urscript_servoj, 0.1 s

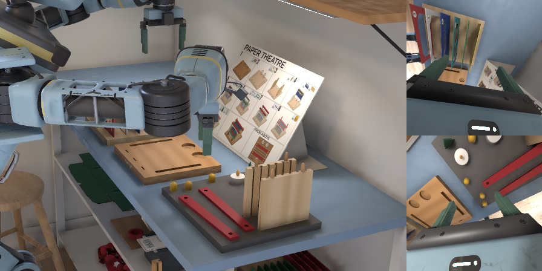R joints 124 42 -89 100 93 -94 74, 526 -210 913, -1 -1 -100, -28 -96 1, 89. L joints 128 41 -76 77 92 -109 -48, 589 290 1027, 0 -1 -100, 100 7 0, 110. Torso joints 356. Base. Camera -74 -1633 1535, 36 86 -36, 93 -37 3
servoj([2.1601, 0.7348, -1.5453, 1.7427, 1.6259, -1.6349, 1.2901]) # right
rq_move(49) # right
servoj([2.2373, 0.7070, -1.3258, 1.3500, 1.6050, -1.9045, -0.8409]) # left
rq_move(0) # left
set_torso([0.356])
set_base([0.000, 0.000, 0.0000])

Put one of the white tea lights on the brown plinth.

servoj([2.1405, 0.6745, -1.5459, 1.5825, 1.5934, -1.6262, 1.1888]) # right
rq_move(126) # right
servoj([2.2372, 0.7069, -1.3258, 1.3492, 1.6050, -1.9045, -0.8416]) # left
set_base([0.000, 0.000, -0.0001])
